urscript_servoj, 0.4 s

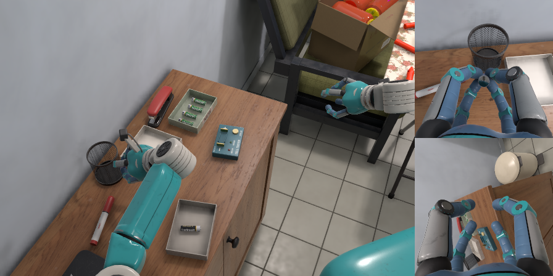R joints 100 55 -72 113 56 -71 -63, 576 -93 132, 74 22 -64, -64 55 -54, 38, tips 0 -26 123, 26 0 124, 0 26 123, -25 0 124. L joints 74 86 -55 110 -132 87 37, 569 492 115, 59 51 -63, 80 -26 54, 12, tips 0 12 121, 12 0 122, 0 -13 122, -13 0 122. Torso joints 257. Camera -47 456 926, 60 -18 -78, -33 -94 -4
servoj([1.7535, 0.9529, -1.2539, 1.9714, 0.9847, -1.2316, -1.0992]) # right
rq_move(178) # right
set_thumb([0.000, -0.026, 0.123]) # right
set_index([0.026, 0.000, 0.124]) # right
set_middle([0.000, 0.026, 0.123]) # right
set_ring([-0.025, 0.000, 0.124]) # right
servoj([1.2903, 1.5002, -0.9629, 1.9121, -2.2960, 1.5183, 0.6425]) # left
rq_move(232) # left
set_thumb([0.000, 0.012, 0.121]) # left
set_index([0.012, 0.000, 0.122]) # left
set_middle([0.000, -0.013, 0.122]) # left
set_ring([-0.013, 0.000, 0.122]) # left
set_torso([0.257])

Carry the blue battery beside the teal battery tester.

set_thumb([0.000, -0.025, 0.123]) # right
set_index([0.025, 0.000, 0.123]) # right
set_ring([-0.025, 0.000, 0.123]) # right
servoj([1.3627, 1.2154, -1.0889, 2.0150, -2.5718, 1.7785, 0.8776]) # left
rq_move(255) # left
set_thumb([0.000, 0.008, 0.119]) # left
set_index([0.003, 0.000, 0.118]) # left
set_middle([0.000, -0.001, 0.117]) # left
set_ring([-0.002, 0.000, 0.117]) # left
